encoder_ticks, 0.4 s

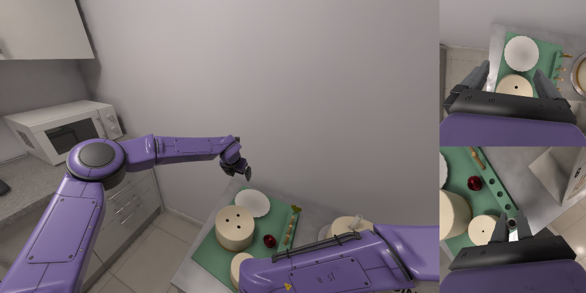R joints 117 12 59 128 52 97 121, 369 -69 146, 40 -31 -86, -61 -79 0, 21. L joints 121 25 55 81 86 60 24, 669 118 274, 49 -10 -87, -20 -98 0, 94. Torso joints 759. Base. Camera 136 28 720, 82 27 -50, 31 -95 0
3383,2181,2721,3500,2639,3147,3423,21,3428,2333,2670,2974,3030,2735,2325,94,759,0,0,2048

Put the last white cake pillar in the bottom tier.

3451,2233,2767,3522,2698,3176,3347,0,3428,2333,2669,2975,3030,2735,2326,94,759,0,0,2048
